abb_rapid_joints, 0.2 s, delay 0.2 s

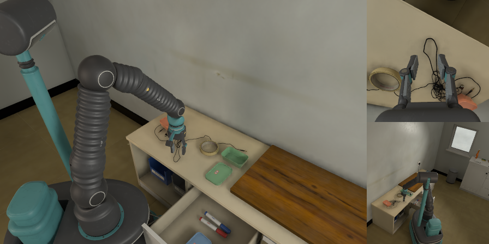R joints -42 14 125 0 41 -29, 372 280 446, 0 -1 -100, -95 31 0, 40. Torso joints 89. Camera 399 -596 1282, 0 79 -61, 100 -4 -4
MoveAbsJ [-42.0,14.0,125.2,-0.4,41.2,-29.4], vmax, fine, tool0;
g_MoveTo 39.9;
Set_torso [89.0];

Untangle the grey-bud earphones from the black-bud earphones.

MoveAbsJ [-49.6,20.3,112.5,-1.3,51.6,-13.5], vmax, fine, tool0;
g_MoveTo 85.1;
